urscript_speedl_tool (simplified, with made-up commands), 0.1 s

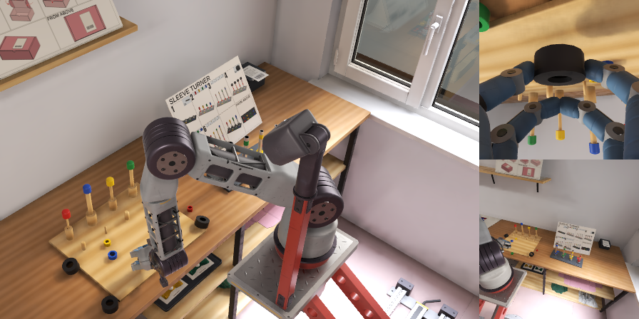R -205 1355 1106, -37 70 61, -86 -1 -51, 39, tips 18 -27 146, 18 28 147, -18 5 140, -18 -5 140. Base. Camera 1425, 4 65 76, 100 -6 0

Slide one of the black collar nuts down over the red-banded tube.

speedl(in_tool([-0.003, 0.000, -0.003, 0.00, 0.00, 0.00]), a=5)
rq_move(205)
set_thumb([0.000, 0.000, 0.000])
set_index([0.000, 0.000, 0.000])
set_middle([0.000, 0.000, 0.000])
set_ring([0.000, 0.000, 0.000])
set_base([0.000, 0.000, 0.00])
